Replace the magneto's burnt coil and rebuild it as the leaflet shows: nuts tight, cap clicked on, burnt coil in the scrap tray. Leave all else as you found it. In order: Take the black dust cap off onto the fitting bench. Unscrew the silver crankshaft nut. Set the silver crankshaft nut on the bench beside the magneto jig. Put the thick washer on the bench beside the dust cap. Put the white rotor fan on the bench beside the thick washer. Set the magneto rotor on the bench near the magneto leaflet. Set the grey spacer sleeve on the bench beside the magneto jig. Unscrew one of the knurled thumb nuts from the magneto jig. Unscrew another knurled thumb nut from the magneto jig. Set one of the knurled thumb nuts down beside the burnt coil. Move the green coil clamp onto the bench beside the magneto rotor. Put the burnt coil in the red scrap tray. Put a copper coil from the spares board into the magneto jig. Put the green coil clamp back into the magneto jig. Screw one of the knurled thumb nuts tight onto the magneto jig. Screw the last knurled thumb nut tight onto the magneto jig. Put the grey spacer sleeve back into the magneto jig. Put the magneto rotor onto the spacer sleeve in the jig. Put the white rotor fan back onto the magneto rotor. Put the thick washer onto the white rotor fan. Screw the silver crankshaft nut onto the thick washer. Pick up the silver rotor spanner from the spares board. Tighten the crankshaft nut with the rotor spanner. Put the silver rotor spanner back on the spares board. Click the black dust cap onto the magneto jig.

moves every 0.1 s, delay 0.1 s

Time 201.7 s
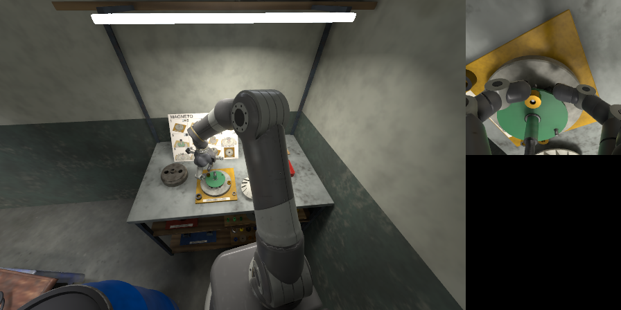C544 R464671387500600499541500591023t500475658i530622659m500522660r470625657e514542326

R513500491t500501500
R520500491t500499500
R519500488
R515500502
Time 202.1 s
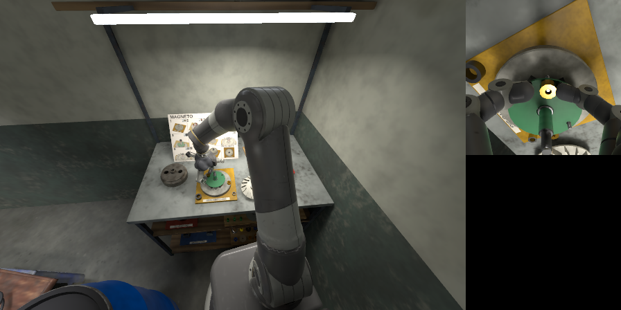C544 R469671382500600500541500591024t500477658i530622659m500524661r470625657e518539322

R511500520m500497499e508506511
R500501519m500499499
R487500509
R478499512m500501500
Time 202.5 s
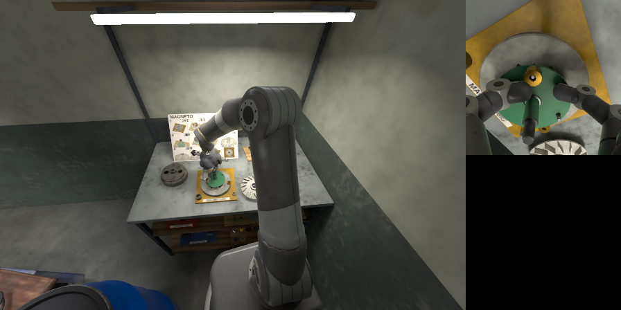C544 R471671387500600499541501591024t500473658i530622659m500521660r470625657e518542326

R478501515t500504499
R486501500t500506498
R490500482t500506498
R500499481t500503499
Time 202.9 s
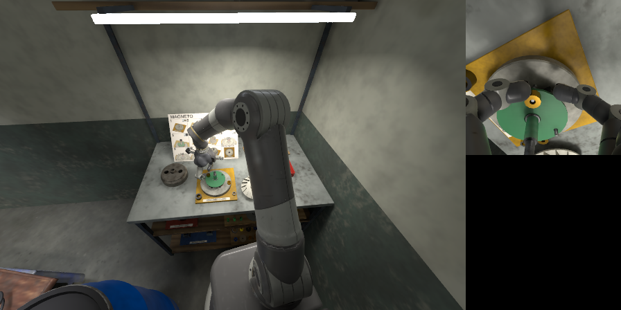C544 R464671387500600500541500591024t500475658i530622659m500522660r470625657e515543326

R513500490t500501500
R520501491t500499501m500499500
R518500488t500499500m500497499
R515499502t500499500m500496499
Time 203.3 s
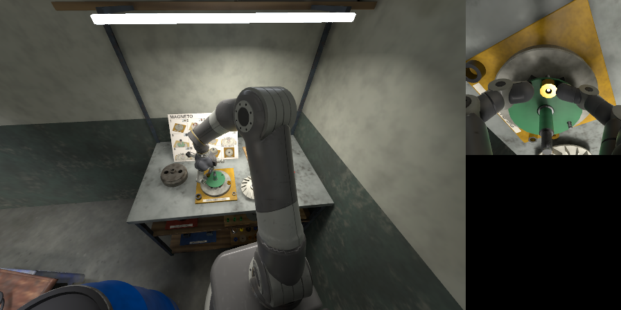C544 R469671382500600500541500591025t500477658i530622659m500525661r470625657e518539322

R512500520m500496499
R500501520m500499500
R486500510
R477499511
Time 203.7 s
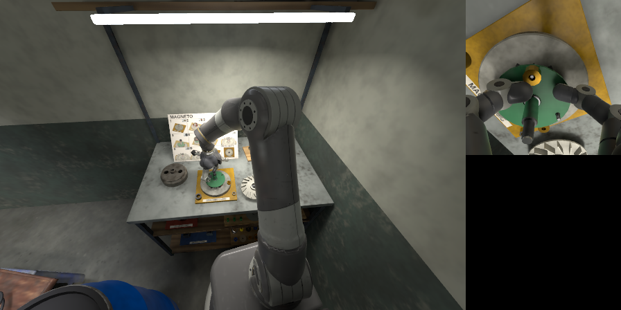C544 R472671387500600499541501591023t500474658i530622659m500521660r470625657e518541326

R474500516
R483502501t500506498
R490500482t500506498
R501499480t500502499
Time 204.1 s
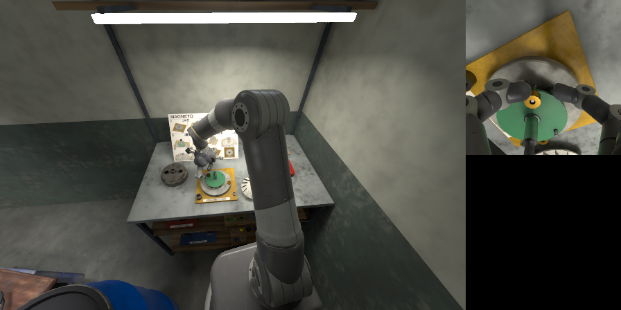C544 R463671387500600499541500591023t500475658i530622659m500521660r470625657e515543326

R514500490
R520501491t500499500
R517500487
R510500497m500496498
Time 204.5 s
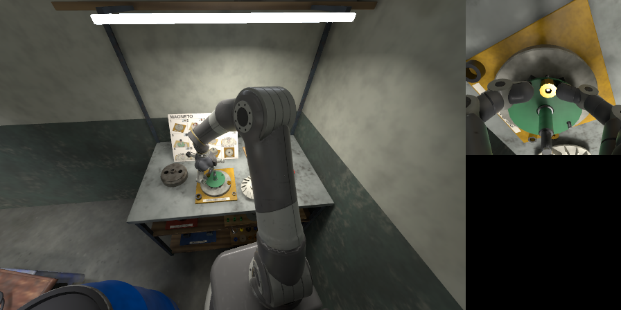C544 R469671382500600500541500591025t500476657i530622659m500525661r470625657e518539322

R505500511
R496500513m500499499
R489500508500497500500
R492500503500478500500m500501501
